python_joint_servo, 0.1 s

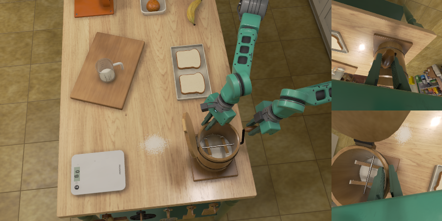R joints -25 -36 46 90 8 -92 68, 429 -120 174, 48 -13 -87, -26 -97 0, 13. L joints -31 -46 44 101 31 -90 13, 327 16 166, 30 -28 -91, 70 72 1, 25. Torso joints 557. Base. Camera 905 112 1402, -32 -29 -90, -64 76 -2
right.servo_j([-0.443, -0.632, 0.803, 1.573, 0.140, -1.611, 1.194])
right.gripper.move(0.013)
left.servo_j([-0.542, -0.796, 0.770, 1.756, 0.547, -1.567, 0.224])
left.gripper.move(0.025)
torso.move(0.557)
base.move(0.000, 0.000, 0.000)

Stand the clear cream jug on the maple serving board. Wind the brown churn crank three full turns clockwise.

right.servo_j([-0.447, -0.636, 0.804, 1.577, 0.146, -1.609, 1.185])
right.gripper.move(0.007)
left.servo_j([-0.613, -0.775, 0.704, 1.692, 0.479, -1.434, 0.240])
left.gripper.move(0.015)
